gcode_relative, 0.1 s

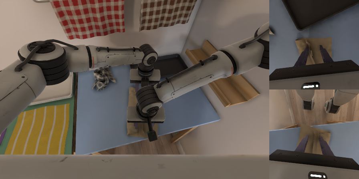R 308 -39 28, 2 0 -100, 2 100 0, 50. L 483 -46 27, -2 0 -100, -3 -100 0, 50. Base. Head 0 56. Camera 141 0 574, 56 0 -83, 0 -100 0

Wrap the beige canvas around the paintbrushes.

T1 G91 G1 X0.0 Y-1.0 Z0.0
